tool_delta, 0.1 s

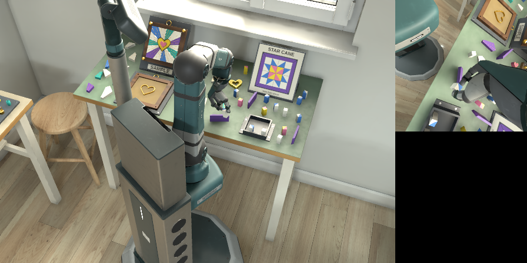R 105 1246 1207, 49 80 -34, -65 60 47, 0, tips 17 35 124, 18 59 109, 6 40 64. Base. Camera 2108, 0 75 66, 100 0 0

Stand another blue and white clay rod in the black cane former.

R489457532500489485499t500505499i500497499m500501501
